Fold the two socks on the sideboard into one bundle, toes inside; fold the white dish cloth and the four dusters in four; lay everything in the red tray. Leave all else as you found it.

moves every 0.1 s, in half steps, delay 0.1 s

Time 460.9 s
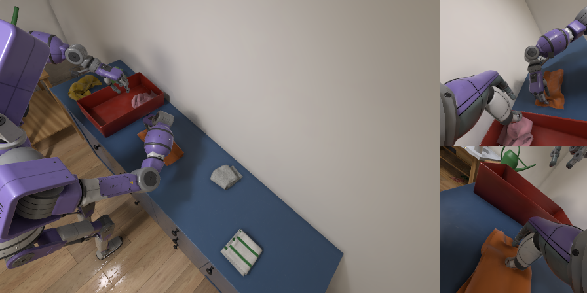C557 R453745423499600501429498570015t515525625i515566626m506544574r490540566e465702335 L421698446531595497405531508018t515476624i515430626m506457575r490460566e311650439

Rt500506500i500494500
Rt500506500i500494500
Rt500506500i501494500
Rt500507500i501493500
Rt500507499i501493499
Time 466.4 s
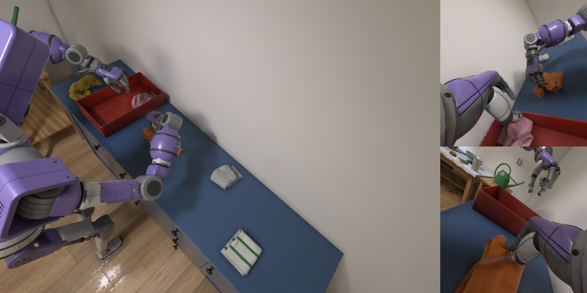C557 R459728417487598513430482569000t514537625i517552626m506545562r490543556e470701327 L421698446531595497405531508018t515476624i515430626m506457575r490460566e311650439

R524494478506500508500
R524494478506500508500i505473486
R524494478508500507500
R522496477506500505500
R522498477508500507500
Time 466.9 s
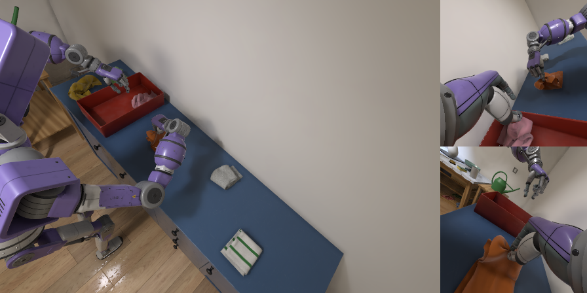C557 R465726411480596520432472568000t515537624i517552626m506545562r490543556e472702319 L421698446531595497405531508018t515476624i515430626m506457575r490460566e311650439

R522502477506500508500
R524506478506500508500
R524504478508500507500
R522506477508500507500
R524506476506500508500
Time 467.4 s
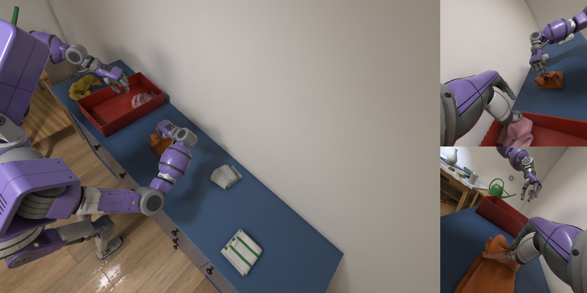C557 R471727405474593526434463565000t514537624i517552626m506545562r490543556e472704314 L421698446531595497405531508018t515476624i515430626m506457575r490460566e311650439

R522514477506500508500
R521520481508500507500
R521522481508500507500
R520524480505500507500
R517524483503500505500
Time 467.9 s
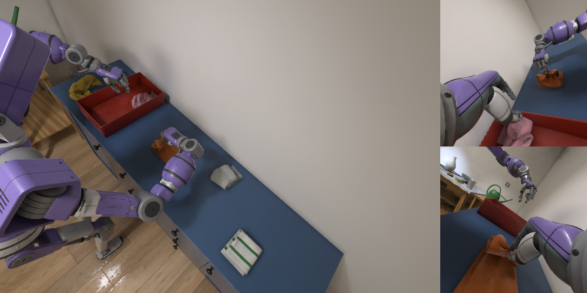C557 R477730400468589532437455563000t514537624i517552626m506545562r490543556e471706311 L421698446531595497405531508018t515476624i515430626m506457575r490460566e311650439

R515524486503500503500
R510526488503500503500t504526489
R509524489503500503500
R509522492
R507522495497500497500
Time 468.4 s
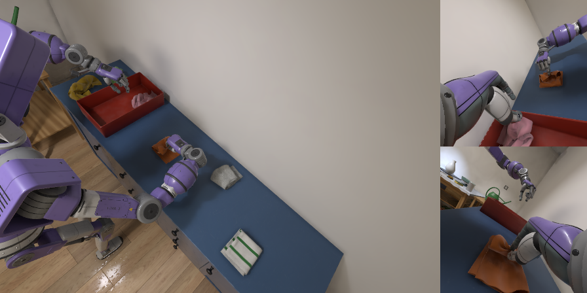C557 R480737397465587535438451561000t514537624i517552626m506545562r490543556e470707310 L421698446531595497405531508018t515476624i515430626m506457575r490460566e311650439

R504520498
R504518498497500497500
R501510498
hold
R500502500498500499500
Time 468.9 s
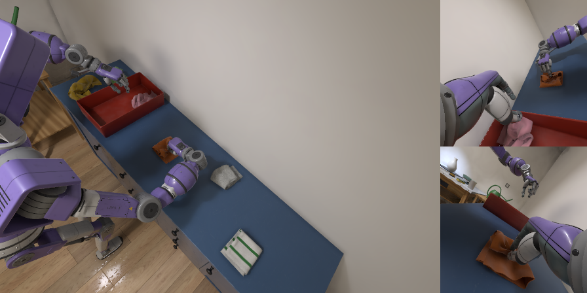C557 R481742396466588533438453562000t514537624i517552626m506545562r490543556e470708311 L421698446531595497405531508018t515476624i515430626m506457575r490460566e311650439

hold
hold
hold
R500498500500500497500t504525489i505473487e507492495
R500494500497500495500t502513495i502487494m500499503r500499502e508490494
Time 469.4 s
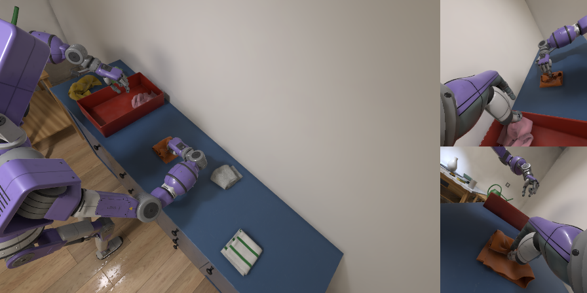C557 R481742396467589532437454563000t514537624i517552626m506545562r490543556e470708311 L421698446531595497405531508018t515476624i515430626m506457575r490460566e311650439

R499494502495500496500t501487500i499515501m500499506r500499505
R499496502495500496500t501469500i499532500m500499510r500498509
R499494502494500495500t501465500i499532500m500500509r500498508
R499494502494500495500t500476499i499526498r500499505
R499496502494500495500t499491500i499511499r500500502
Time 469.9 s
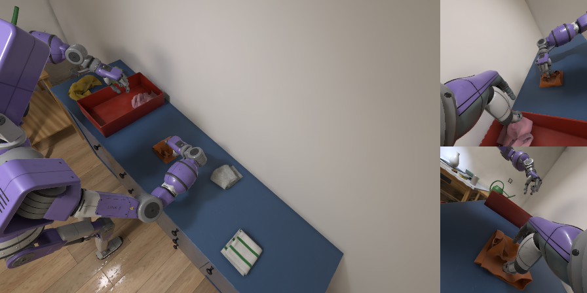C557 R481741396471592528435460565040t516508625i516582626m506544573r490540565e471706310 L421699446531595497405531508018t515476624i515430626m506457575r490460566e311650439

R500496500495500493500t499499500r500500501
R500494500497500495500t500501500
R499494502495500496500
R497492503492500493500
R496492505491500492500
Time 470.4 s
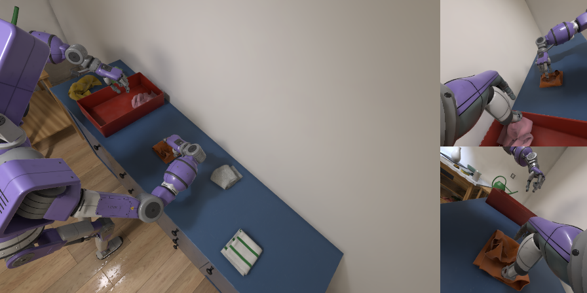C557 R481739396476594524433466566047t515505624i515590626m506544574r490540566e472704310 L421698446531595497405531508018t515476624i515430626m506457575r490460566e311650439

R496492505491500492500
R495492506492500491500
R496492505491500489500
R496492505489500491500
R496492505491500492500
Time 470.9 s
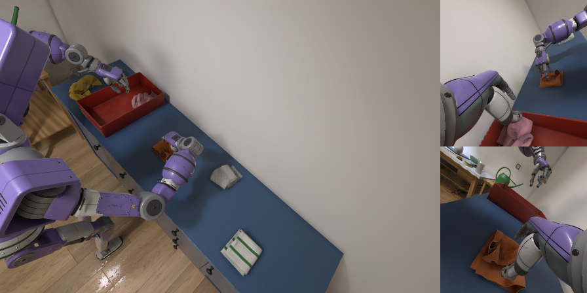C557 R481737397485598515431478569047t515505624i515590626m506544574r490540566e474702311 L421698446531595497405531508018t515476624i515430626m506457575r490460566e311650439

R495492506492498491500
R495492506491500489500
R498492506491500492500
R497496503495500496500
R499498502498500499500
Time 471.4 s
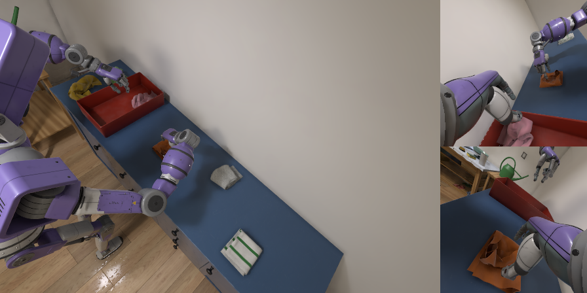C557 R480735398492599507429489570047t515505624i515590626m506544574r490540566e475700313 L421698446531595497405531508018t515476624i515430626m506457575r490460566e311650439

R500500500
hold
R500502500498500499500
R499504502489500488500
R499508504479500479500
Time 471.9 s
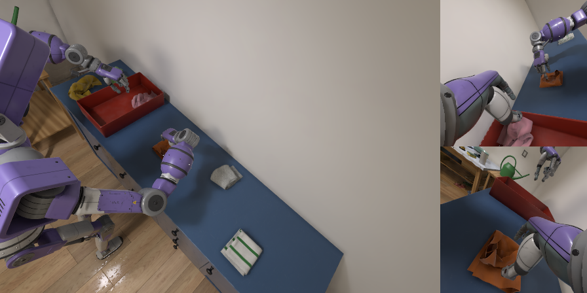C557 R480736398494600506429492570047t515505624i515590626m506544574r490540566e475699314 L421698446531595497405531508018t515476624i515430626m506457575r490460566e311650439

R499510504474500475500
R500510503476500476500
R504510498483500483500
R507512495491500489500
R510512495495500493500
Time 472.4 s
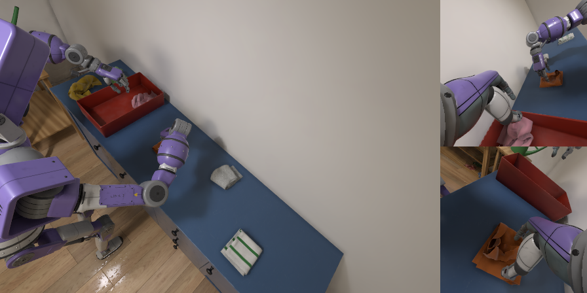C557 R481739397514598486430520569047t515505624i515590626m506544574r490540566e476696320 L421698446531595497405531508018t515476624i515430626m506457575r490460566e311650439

R511512494495500496500
R512508492
R516502490
R518500489
R518502489
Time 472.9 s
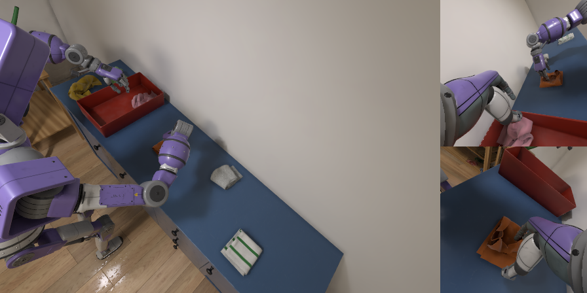C557 R485740395516597484431523569047t515505624i515590626m506544574r490540566e476695319 L421698446531595497405531508018t515476624i515430626m506457575r490460566e311650439

R518502489
R518500489
R518500489
R518500489
R516500490
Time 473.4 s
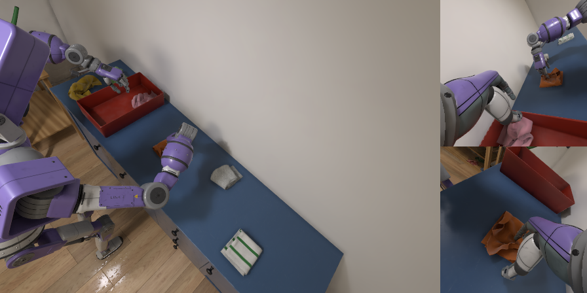C557 R490741392516597484431523569047t515505624i515590626m506544574r490540566e477695317 L421698446531595497405531508018t515476624i515430626m506457575r490460566e311650439

R516500490
R516500490
R518500492
R518500492
R516500490
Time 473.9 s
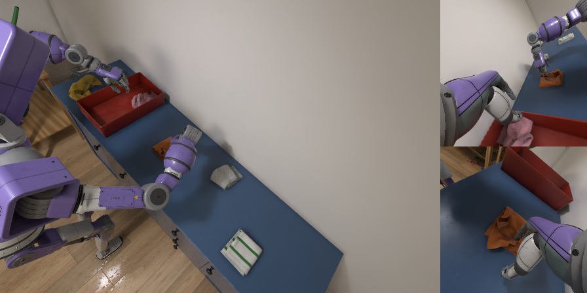C557 R495741390516597484431522569047t515505624i515590626m506544574r490540566e478694317 L421698446531595497405531508018t515476624i515430626m506457575r490460566e311650439

R509500492
hold
hold
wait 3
R508500499
R515500497
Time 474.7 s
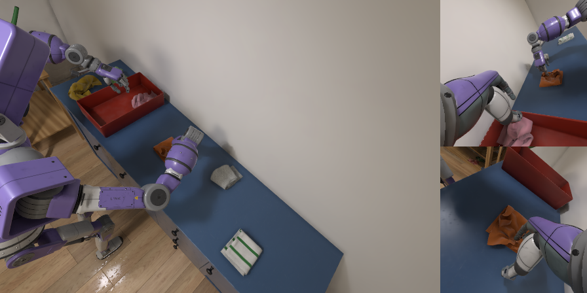C557 R496741389516597484431523569047t515505624i515590626m506544574r490540566e478693316 L421698446531595497405531508018t515476624i515430626m506457575r490460566e311650439

R517500496
R517500496
R520498496
R517498496
R514498496
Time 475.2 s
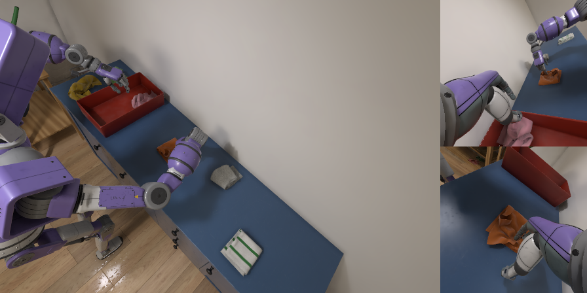C557 R501740388516597484431522569047t515505624i515590626m506544574r490540566e479692317 L421698446531595497405531508018t515476624i515430626m506457575r490460566e311650439

R511496496
R511494496
R511494496
R511492496
R508490497
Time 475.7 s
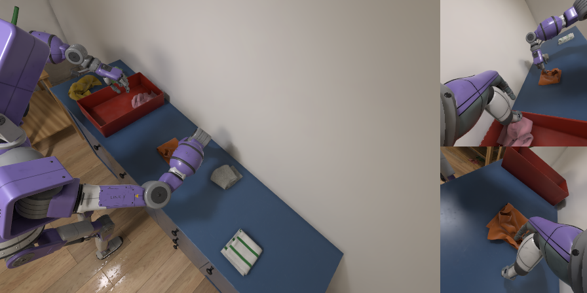C557 R504739387516597484431523569047t515505624i515590626m506544574r490540566e479691318 L421698446531595497405531508018t515476624i515430626m506457575r490460566e311650439

R505484497502500501500
R501478498503500503500
R498472499503500503500
R496472499503500503500
R496472499503500503500
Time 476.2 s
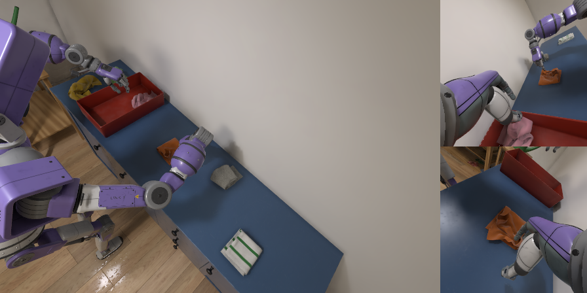C557 R504734386514598486430520569047t515505624i515590626m506544574r490540566e480689317 L421698446531595497405531508018t515476624i515430626m506457575r490460566e311650439

R497474500503500503500
R500484500
hold
R500500500
hold
R497500500t500503500i500498500e504494495
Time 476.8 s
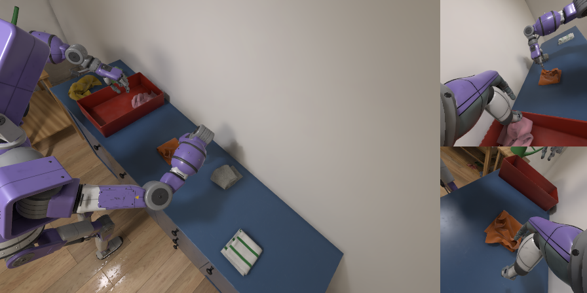C557 R504729386513598488430518569047t515505624i515590626m506544574r490540566e481688316 L421698446531595497405531508018t515476624i515430626m506457575r490460566e311650439

R487500502502500504500t500509500i500493500
R476500506503500505500t500513500i500489500
R471502506505500504500t500512500i500489500
R468500507505500504500t500510500i500488500
R469500505505500504500t500509500i500488500
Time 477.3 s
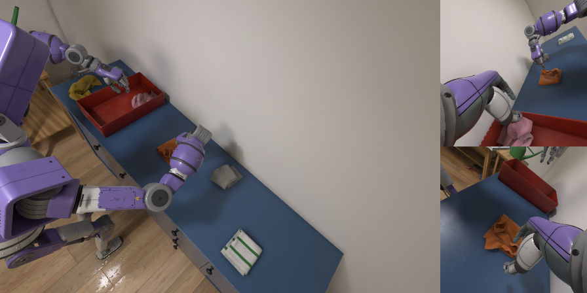C557 R500729387510599489430515570030t515516624i515579626m506544574r490540566e481689314 L421698446531595497405531508018t515476624i515430626m506457575r490460566e311650439

R469500505506500505500t500507500i500494500
R471500506506500505500t500502500i500495500
R471502506503500505500t500502500
R468502507503500505500t501503499i501492498
R469500505505500504500t500501500i500499500
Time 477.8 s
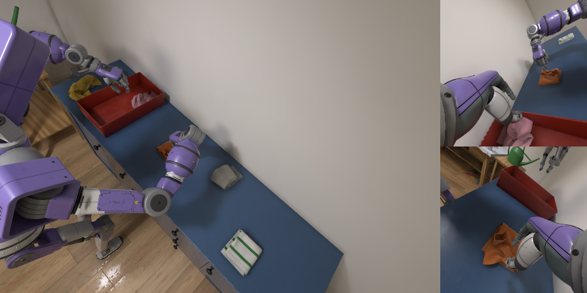C557 R491729389506600494429509570016t515524624i515568626m507544574r490540566e480692311 L421698446531595497405531508018t515476624i515430626m506457575r490460566e311650439

R471500506505500504500t500501500
R471502506503500505500
R473510506505500507500
R479518506506500505500
R479524506506500505500
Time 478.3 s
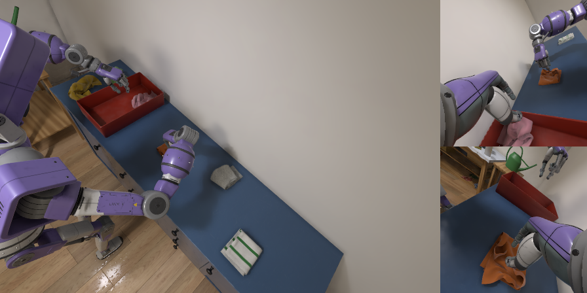C557 R483730391502600498429503571014t515526624i515567626m507544574r490540566e478695310 L421698446531595497405531508018t515476624i515430626m506457575r490460566e311650439

R482522506506500505500
R487514502
hold
hold
hold
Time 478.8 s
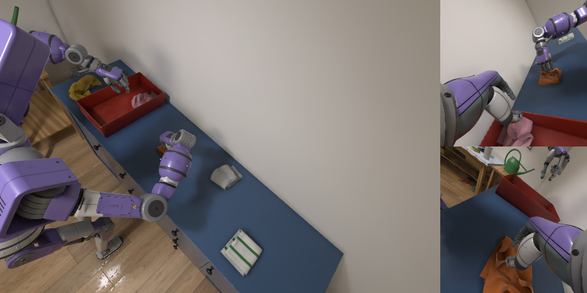C557 R479735392499600501429498570014t515526624i515567626m507544574r490540566e477698308 L421698446531595497405531508018t515476624i515430626m506457575r490460566e311650439

R503500500502484501500i500498499
R504502498502468501500t500506499i501492498m500500499r500500499
R503502497500462500500t500501500i500498500m499500500r501500500
R501502498498464499500t500504499i500497499r500500499
R501500498500464500500t501512497i502489497m500500498r500500498
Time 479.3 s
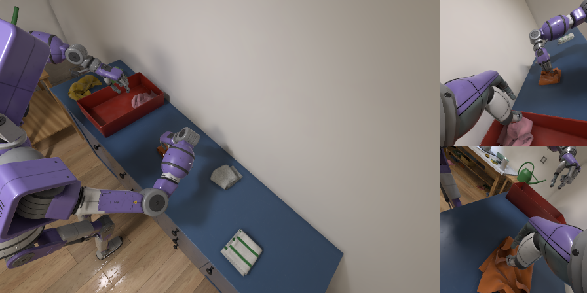C557 R479735391498600502414498550009t515529624i516563625m506544574r490540566e477697315 L421698446531595497405531508018t515476624i515430626m506457575r490460566e311650439

R503500497499462502500t500500501i500499500m501500500r499500500
R503502497499462502500t500506499i500494499m500500499r500500499
R503504500498466499500t499494502i498508502m500500502r500500502
R501508498498480499500
R500512500m500500501
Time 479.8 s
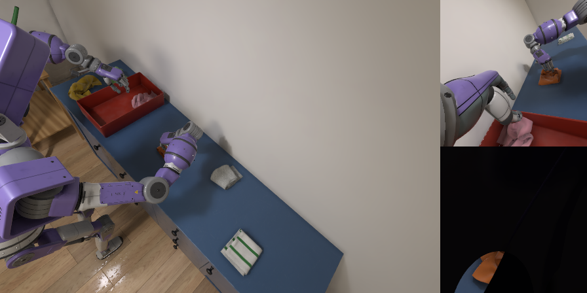C557 R480736391497600500403497523003t515533624i516560624m506544574r490540565e476694323 L421698446531595497405531508018t515476624i515430626m506457575r490460566e311650439

R500516500
R500518500t500499500
R500518500
R500516500
R500510500
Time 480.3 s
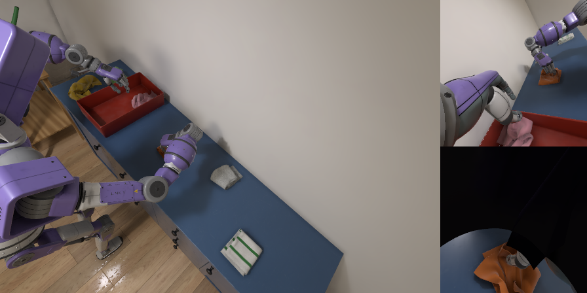C557 R480740391497600500403497522009t515530624i515564625m506544574r490540566e475695324 L421698446531595497405531508018t515476624i515430626m506457575r490460566e311650439

hold
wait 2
Rt500505500i500496500
hold
hold
Rt500504500i500496500
